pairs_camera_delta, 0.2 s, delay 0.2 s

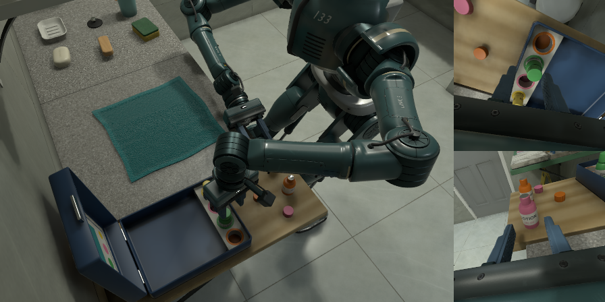R 91 -23 998, 44 84 -31, -89 37 -27, 46. L 9 126 818, 0 59 81, -78 51 -37, 40. Base. Camera 837, 0 -59 -81

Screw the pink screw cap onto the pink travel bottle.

R: position x=+0 y=+0 z=+0 | L: position x=+53 y=-9 z=+8 rotation rx=-0.2 ry=-25.0 rz=-35.2 | base forward=+0 left=+0 turn_left=+0.0
